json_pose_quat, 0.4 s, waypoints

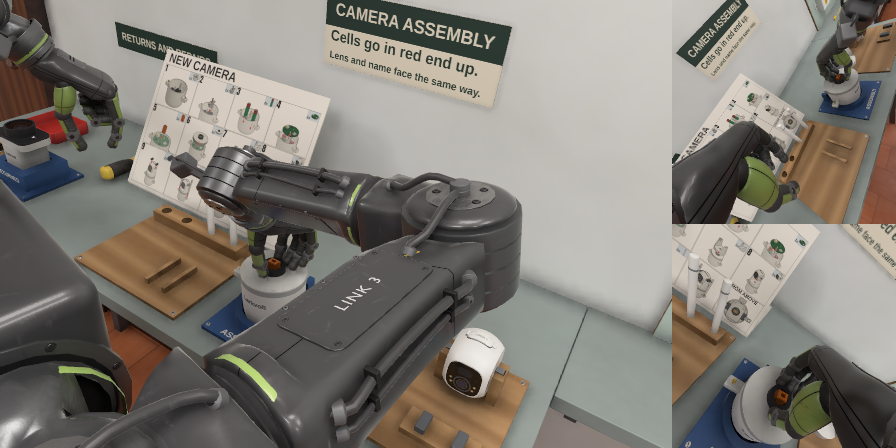R 438 138 107, 1 5 -100, 98 21 2, 28, tips 15 23 124, 21 66 126, 3 66 125, -12 59 122, -28 61 109. L 313 407 236, 0 1 -100, -92 39 0, 15, tips 15 -26 124, 15 -68 126, 6 -43 74, -10 -40 66, -21 -39 60. Base. Camera 26 -361 608, 61 56 -55, 71 -70 7
{"right": {"position": [0.438, 0.138, 0.107], "rotation": [0.013, -0.627, -0.779, -0.021], "gripper": 0.028, "thumb": [0.015, 0.023, 0.124], "index": [0.021, 0.066, 0.126], "middle": [0.003, 0.066, 0.125], "ring": [-0.012, 0.059, 0.122], "little": [-0.028, 0.061, 0.109]}, "left": {"position": [0.313, 0.407, 0.236], "rotation": [0.002, -0.554, 0.833, 0.003], "gripper": 0.015, "thumb": [0.015, -0.026, 0.124], "index": [0.015, -0.068, 0.126], "middle": [0.006, -0.043, 0.074], "ring": [-0.010, -0.040, 0.066], "little": [-0.021, -0.039, 0.060]}, "base": [0.000, 0.000, 0.000]}

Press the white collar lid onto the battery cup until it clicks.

{"right": {"position": [0.439, 0.138, 0.105], "rotation": [0.012, -0.627, -0.779, -0.021], "gripper": 0.057, "thumb": [0.015, 0.003, 0.123], "index": [0.021, 0.087, 0.125], "middle": [0.004, 0.086, 0.125], "ring": [-0.012, 0.082, 0.122], "little": [-0.029, 0.086, 0.110]}, "left": {"index": [0.015, -0.068, 0.125], "middle": [0.006, -0.044, 0.075]}}
